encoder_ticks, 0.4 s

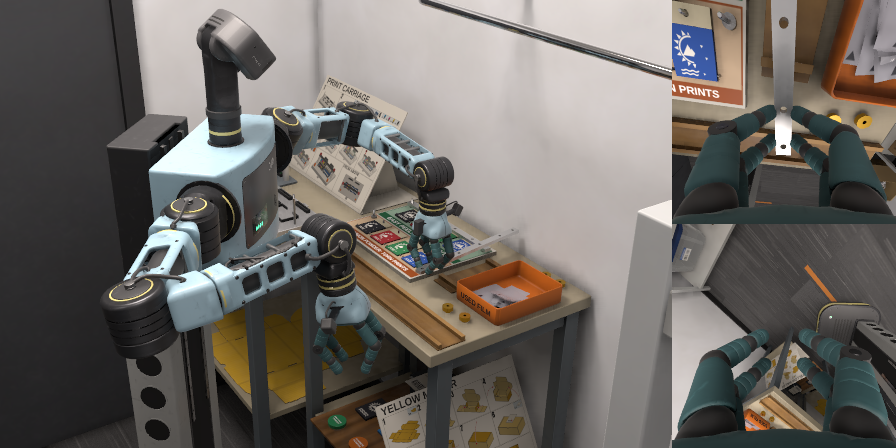R joints 89 88 -79 137 90 -90 -131, 365 -299 191, 17 0 -98, -98 0 -17, 30, tips 19 -23 131, 19 23 131, -19 23 131, -19 -23 131. L joints 60 69 -71 118 -104 87 10, 409 278 62, 0 0 -100, 80 -60 0, 11, tips 18 13 130, 19 -14 131, -19 -14 131, -19 13 131. Torso joints 736. Base. Camera 636 -1456 1018, -22 87 -44, 97 24 -2
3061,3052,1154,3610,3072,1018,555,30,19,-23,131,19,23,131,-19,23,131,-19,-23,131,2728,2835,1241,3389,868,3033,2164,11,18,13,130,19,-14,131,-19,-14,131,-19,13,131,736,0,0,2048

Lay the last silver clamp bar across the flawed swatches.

3061,3052,1154,3609,3073,1019,554,30,19,-23,131,19,24,131,-19,23,131,-19,-23,131,2704,2904,1262,3410,883,3015,2418,0,18,-13,115,19,26,101,-19,28,101,-19,-26,102,736,0,0,2048
